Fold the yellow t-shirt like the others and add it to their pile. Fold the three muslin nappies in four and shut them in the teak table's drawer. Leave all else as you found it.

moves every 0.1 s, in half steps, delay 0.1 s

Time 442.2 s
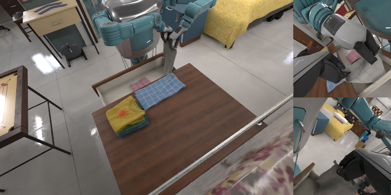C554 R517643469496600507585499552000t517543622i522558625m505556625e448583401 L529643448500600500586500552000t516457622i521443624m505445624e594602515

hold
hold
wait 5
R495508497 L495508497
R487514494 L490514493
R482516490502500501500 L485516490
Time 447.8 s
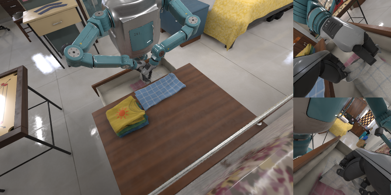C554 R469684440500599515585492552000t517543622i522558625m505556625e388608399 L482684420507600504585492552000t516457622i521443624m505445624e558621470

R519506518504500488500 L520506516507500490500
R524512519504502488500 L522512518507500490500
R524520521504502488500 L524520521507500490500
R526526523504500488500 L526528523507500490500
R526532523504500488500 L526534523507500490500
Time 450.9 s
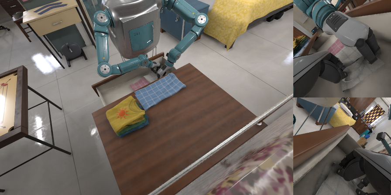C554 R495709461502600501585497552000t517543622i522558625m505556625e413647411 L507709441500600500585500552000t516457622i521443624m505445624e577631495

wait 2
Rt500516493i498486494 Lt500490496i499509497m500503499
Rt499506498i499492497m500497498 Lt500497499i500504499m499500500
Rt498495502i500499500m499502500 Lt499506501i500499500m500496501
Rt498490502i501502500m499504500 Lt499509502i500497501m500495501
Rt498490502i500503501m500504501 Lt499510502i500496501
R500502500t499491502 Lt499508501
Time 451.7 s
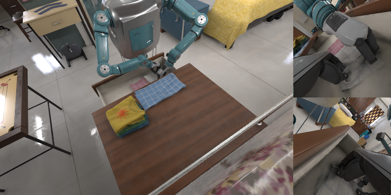C554 R495709461503600502585497552006t516538623i521558625m504559625e413647411 L507709441500600500585500552007t515463624i521442625m504441625e577631495

Rt499490501i500503500m500503500 Lt499508501i501494501m500497500
R502502501t499490501 L502502501t500507501
R503504502t500489501i500504500m500504500 L503502502t500508500i500492500m500496500
R504504501t500491501 L505502503
R504504501t501490501i500505500m500504500 L505502503t500507500i500492500m500496500
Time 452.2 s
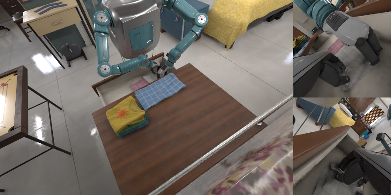C554 R495709462503600502585497552020t514529624i521563625m504564625e413647411 L507709441500600500585500552022t515473624i521435625m504436625e578631495

R504504501t501491501i500503500 L505502503
R503504502t501490500i500504500m500504500 L505502503t500506500i500493500m500496500
R503504502 L505502503
R503504502t500491500i500504500m500504500 L506502502t500506500i500494500m500496500
R503504502m500503500 L506502502m500496500
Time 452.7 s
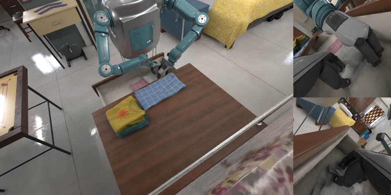C554 R497709462503600501585497552034t515520624i521569625m504569625e415648412 L508709442500600500585500552036t515480624i521427625m504431625e578630496

R503504502t501493500i500505500m500505500 L505502503t500506500i500494500m500494500
Ri500503500 L503502502t500501500m500495500
R504504501t501493500i500504500m500504500 L503502502i500494500m500493500
R503504502i500503500 L505500503
R503504502t500496501 L505500503
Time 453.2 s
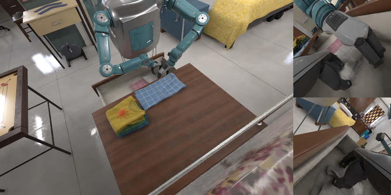C554 R498709463503600501585497552047t515513624i521575625m504575625e416648412 L510709443500600500585500552047t515483624i521420625m504423625e579630497

R503504502t500498501 L506502502t500495500i500502500m500501500
R503504502t500500501 Lt501488499i500508500m500505500
Rt501502500 Lt501483497i500513499m500508499
Rt501504500 Lt501485497i500512499m500507499
Rt501505500 Lt500494499m500505500
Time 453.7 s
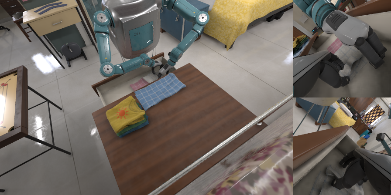C554 R498709464502600501585497552050t515511625i521576625m504576625e417648412 L511709443500600499585500552027t516470623i521427625m504427624e580630497

Rt501506500 Lt500501501i500502500m500503500
Rt501506500 Lt500503501
Rt500506500 L500500500t500504501m500502500
Rt500506500 Li500499501
Rt500506500 Lt499503501m500500501
hold
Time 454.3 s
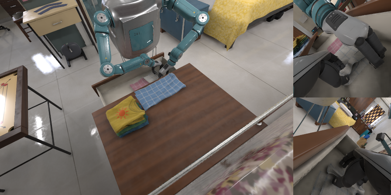C554 R498709464502600501585497552045t515516625i521576625m504576625e417648412 L511709443500600500585500552023t516470623i521431625m504432624e580630497

hold
Lm500501500
R500504500 L500500500t500501500
R500496500 L500492500
R500486500500500500500t500503499 L500482500
R500474500t500501499 L500472500i500499500
R500466500499500502500t500498500 L500466500t500505500m500497500
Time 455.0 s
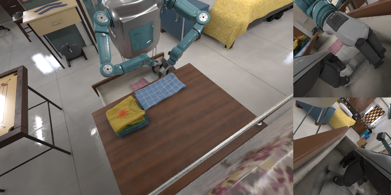C554 R498707464502600501585498552041t515521624i521576625m504576625e417648412 L511707443500600500585500552026t515473624i521430625m504432625e580629498

R500464500t500497500 L500464500t500510500i500493500m500491500e509476497
R502464501499500502500 L500466500i500494500
R501468498499500502500 L500470500
R500476500 L500476500
R500486500501500503500 L500486500
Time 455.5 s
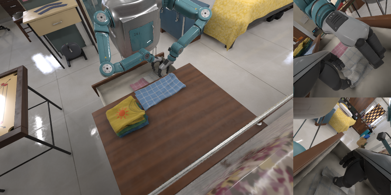C554 R498698463501600500585499552043t515518624i521576625m504576625e418645410 L511698443500600500585500552043t515482624i521424625m504424625e583624498

hold
L500500500
hold
hold
R500484500 L498482499
R500464500i500499500e508482488 L498464499
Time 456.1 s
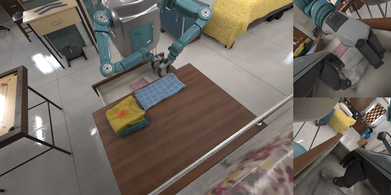C554 R498697463500600500586500552044t515518624i521576625m504576625e419644409 L511697443500600500585500552044t515482624i521424625m504423625e583623498

R501452498e509476484 L501452498m500501500
R501448496e509476484 L501448498m499500500
R501446496e509476484 L501444496i500501500m500501500
R502444494e511472484 L500442493502500501500
R503442492 L501442491
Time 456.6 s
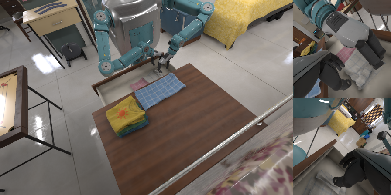C554 R499683463500600500586500552043t515518624i521575625m504576625e421639406 L511683442500600500585500552043t515482624i521424625m504424625e585616498

R502440489 L502442489
R505440482 L506442485
R509442472 L510442475
R520442458 L517442458
R527444443 L525444442
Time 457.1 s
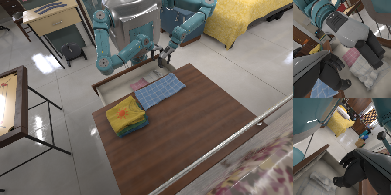C554 R500668458500600500586500552043t515518624i521575625m504576625e423630401 L512668438500600500585500552043t515482624i521425625m504424625e586608496

R530456436 L529454433
R532470432 L533470431e486484471
R533486431 L533486431
R534496429 L535496432
R533502431 L535502432
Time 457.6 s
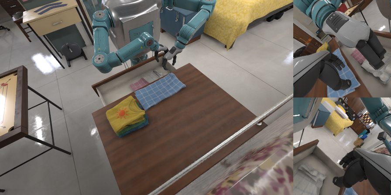C554 R508659440500600501585500552043t515518624i521575625m504576625e424621397 L520659420500600500585500552043t515482624i521425625m504424625e583604489

R535504432 L535504432
R534504433 L533506435
R532506439498500499500e514492500 L530506438
R527510446e516494501 L529510444
R524514451e515500503 L527514450
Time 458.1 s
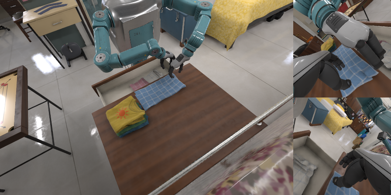C554 R516660423500600500585500552043t515518624i521575625m504576625e427620397 L528660403499600501586500552043t515482624i521425625m504424625e575607480

R521522459e517506504 L522522457
R521528463 L519526462
R517530468 L516528470
R514526473 L513526475
R507516486 L507518486
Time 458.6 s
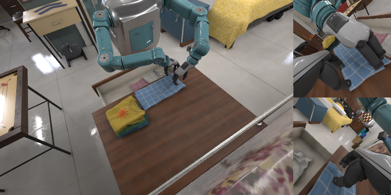C554 R521667412500600500585500552043t515518624i521575625m504576625e431621398 L533666393500600500585500552043t515482624i521425625m504424625e566611473

L503506495
R500500500
hold
hold
R499502497503500495500 L499506497
R500506493506500492500 L499512494
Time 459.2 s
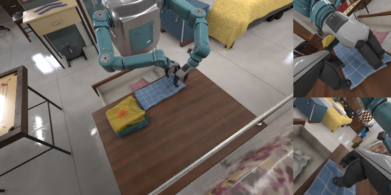C554 R522668411500600500585500552043t515518624i521575625m504576625e432622399 L534668391500600500585500552043t515482624i521425625m504424625e564612471

R500510490508500488500 L499516494499500502500
R499512487509500484500 L499518494
R497516491510500482500 L499520494
R498516492510500482500 L498522496
R499516494508500488500 L501520498
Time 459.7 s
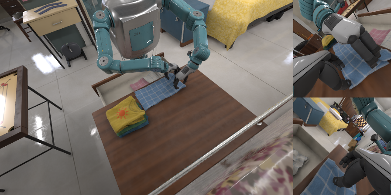C554 R522671409512599507585486552043t515518624i521575625m504576625e427627400 L534672390499600500585501552043t515482624i521425625m504424625e561614470

R499516497 L501520498499500502500
R500516500501500498500 L500516500
R502514501 L500512500
L500506500
Lt500499501
